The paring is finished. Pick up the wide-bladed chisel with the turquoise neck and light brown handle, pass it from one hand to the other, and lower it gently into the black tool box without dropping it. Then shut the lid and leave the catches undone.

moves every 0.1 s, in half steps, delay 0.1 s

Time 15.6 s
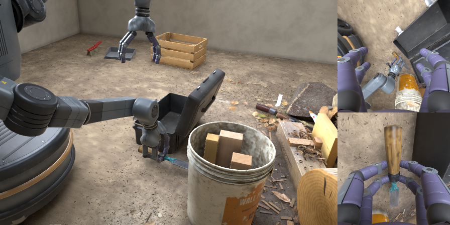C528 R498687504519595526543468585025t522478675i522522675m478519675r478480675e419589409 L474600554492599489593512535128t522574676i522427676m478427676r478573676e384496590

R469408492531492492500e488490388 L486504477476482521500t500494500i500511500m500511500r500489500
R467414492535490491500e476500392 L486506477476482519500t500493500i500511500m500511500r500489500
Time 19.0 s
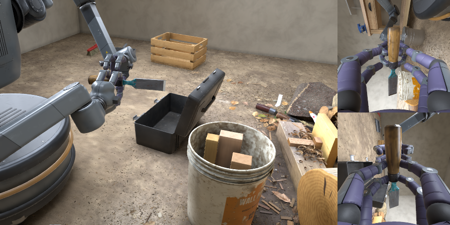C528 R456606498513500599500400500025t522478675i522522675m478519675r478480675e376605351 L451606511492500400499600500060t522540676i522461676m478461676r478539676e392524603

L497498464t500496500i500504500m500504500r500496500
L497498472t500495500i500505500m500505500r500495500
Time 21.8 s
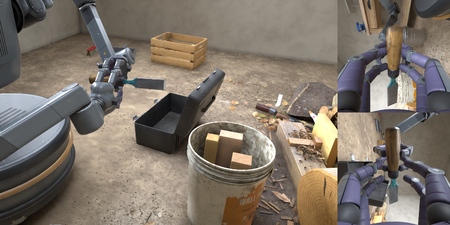C528 R455606496513500599500400500052t522464676i522535676m478535676r478464676e375605350 L451606506492501400498600501028t522524674i522477674m478477673r478523673e393525603

R489500426e450488465 L531508573509514485500m500538481
R488500414e443488465 L539510564511520479500
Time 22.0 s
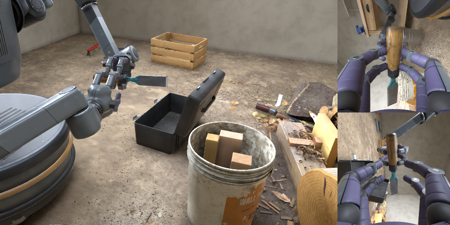C528 R454606489513500599500400500052t522464676i522535676m478535676r478464676e371604347 L454607515489504401503600504028t522524674i522477674m478477673r478523673e393524603

R490498414e444484467 L543510553514522474500
R490498422e451484471 L539510546516522473500
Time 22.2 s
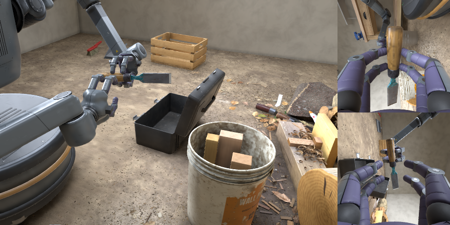C528 R453606479513500599500400500052t522464676i522535676m478535676r478464676e365602343 L458609521481510402512599508028t522524674i522477674m478477673r478523673e395527603

R492500436e462486479 L538508542514522474500
R493500456e474490486 L538508542514522476500
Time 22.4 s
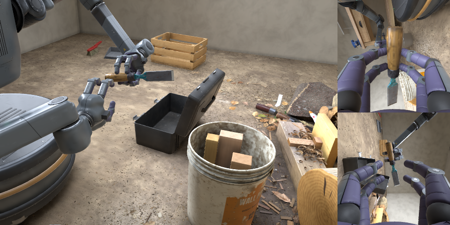C528 R452606471513500599500400500052t522464676i522535676m478535676r478464676e359600339 L462610526474518405522597512028t522524674i522477674m478477673r478523673e396530603

R498500476 L536508542516522475500
L535508540516522473500
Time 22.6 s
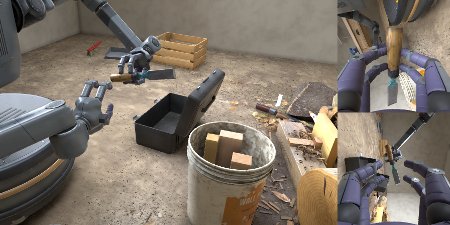C528 R452606467513500599500400500052t522464676i522535676m478535676r478464676e356598338 L466612531468525409532594515028t522524674i522477674m478477673r478523673e399533604

R500500498 L535508540514522474500
L535508540514522474500
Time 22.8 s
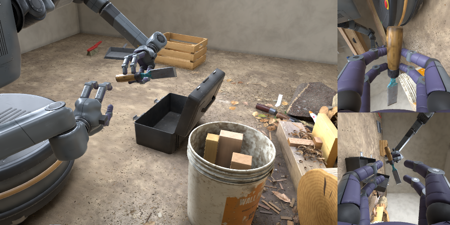C528 R452606466513500599500400500052t522464676i522535676m478535676r478464676e356598337 L469613536464534413543589517028t522524674i522477674m478477673r478523673e400536603

L535508540514522474500
L535508540516522475500
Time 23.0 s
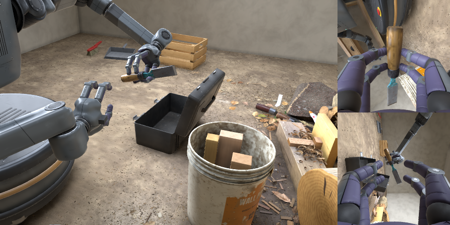C528 R451606466513500599500400500052t522464676i522535676m478535676r478464676e356598337 L473615541460542418553583518028t522524674i522477674m478477673r478523673e403539603

L535508540516522475500
L533508539514522474500
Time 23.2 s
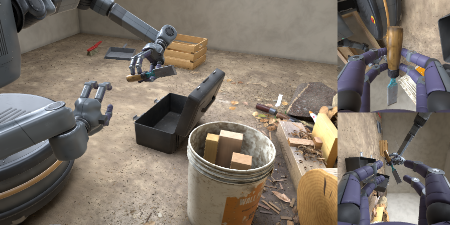C528 R451606466513500599500400500052t522464676i522535676m478535676r478464676e356598337 L477616545458551425561577518028t522524674i522477674m478477673r478523673e405543603

L533508539514522474500
L533508541516522473500
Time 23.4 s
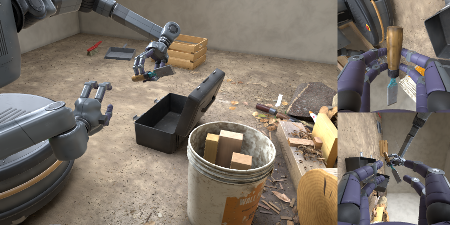C528 R451606466513500599500400500052t522464676i522535676m478535676r478464676e356598337 L480618550457559431570570516028t522524674i522477674m478477673r478523673e407546602

L533508541516522473500
L533508539514522474500
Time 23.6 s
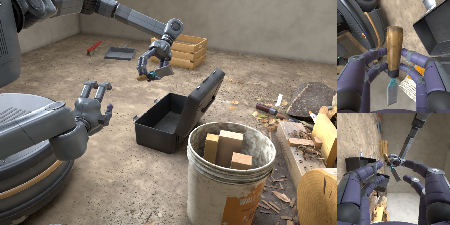C528 R451606466513500599500400500052t522464676i522535676m478535676r478464676e356598337 L484619555458567439578561514028t522524674i522477674m478477673r478523673e408548602

L533508539514522476500
L533508539516522475500
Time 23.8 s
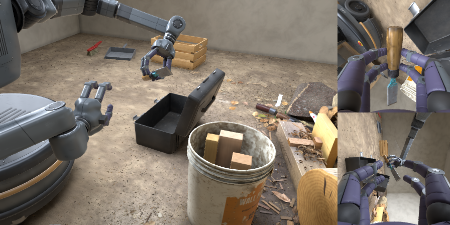C528 R451606466513500599500400500052t522464676i522535676m478535676r478464676e356598337 L488620560460574446584553510028t522524674i522477674m478477673r478523673e410550601

L533508539516522473500
L531510540514522474500
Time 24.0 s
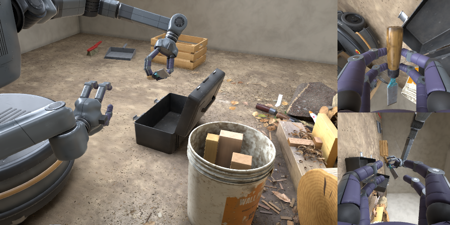C528 R451606466513500599500400500052t522464676i522535676m478535676r478464676e356598337 L491622564463580454590544505028t522524674i522477674m478477673r478523674e411551600

L531512540514522474500
L530514538516522473500
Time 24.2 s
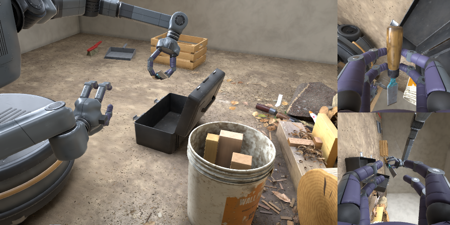C528 R451606466513500599500400500052t522464676i522535676m478535676r478464676e356598337 L495624569468586461594535500028t522524674i522477674m478477673r478523673e411552600

L530514538516522473500
L530518536514522474500
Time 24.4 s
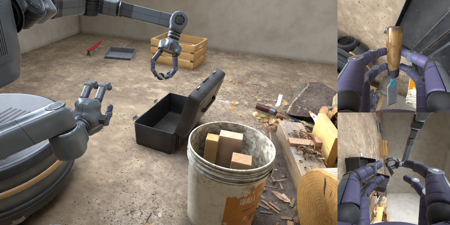C528 R451606466513500599500400500052t522464676i522535676m478535676r478464676e356598337 L499626574473591469596526493028t522524674i522477674m478477673r478523673e411551600

L530520536514522474500
L528524536516522475500
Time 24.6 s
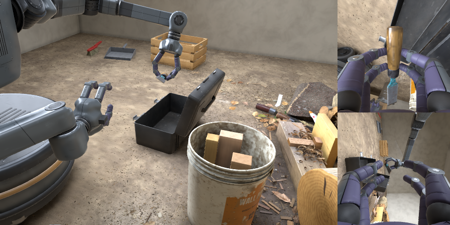C528 R451606466513500599500400500052t522464676i522535676m478535676r478464676e356598337 L502628578480595476598517486028t522524674i522477674m478477673r478523673e411550601

L527526534516520475500
L526530530514520474500
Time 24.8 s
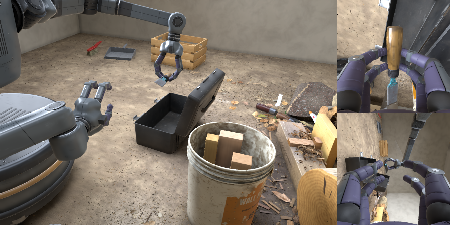C528 R451606466513500599500400500052t522464676i522535676m478535676r478464676e356598337 L506632582487598483597509479028t522524674i522477674m478477673r478522673e410549601

L524534531514522474500
L524542531514522474500
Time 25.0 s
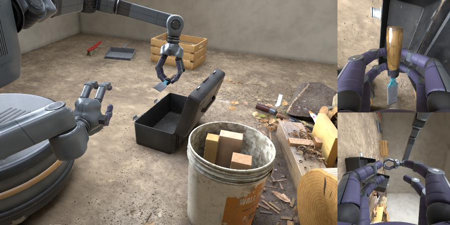C528 R451606466513500599500400500052t522464676i522535676m478535676r478464676e356598337 L509635586496599489596501471028t522524674i522477674m478477673r478522673e409547601

L526560528512520476500
L527578526511516481500
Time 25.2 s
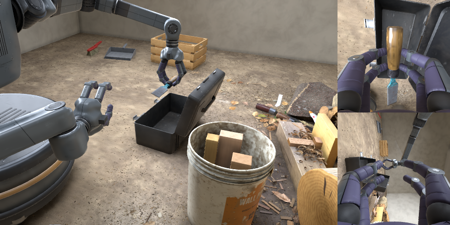C528 R451606466513500599500400500052t522464676i522535676m478535676r478464676e356598337 L512641589504600495593494463028t522524674i522477674m478477673r478522673e407546602

L525590518507510488500
L519590510
